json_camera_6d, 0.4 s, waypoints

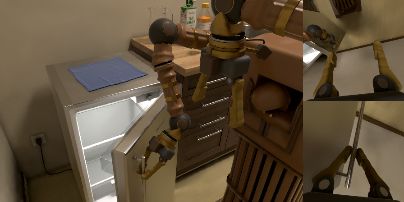R -27 242 767, -58 81 1, 57 42 -70, 11. L 137 13 485, 1 86 51, 49 44 -75, 100. Camera 1343, 0 -86 -51
{"right": {"position": [-0.027, 0.242, 0.767], "rotation": [0.577, 0.403, 0.710, 0.572, 0.421, -0.704], "gripper": 0.011}, "left": {"position": [0.137, 0.013, 0.485], "rotation": [0.871, -0.254, 0.419, 0.490, 0.442, -0.751], "gripper": 0.100}}

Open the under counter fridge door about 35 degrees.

{"right": {"position": [-0.026, 0.241, 0.768], "rotation": [0.584, 0.398, 0.708, 0.573, 0.416, -0.706], "gripper": 0.034}, "left": {"position": [0.138, 0.013, 0.485], "rotation": [0.871, -0.254, 0.420, 0.490, 0.443, -0.751], "gripper": 0.100}}
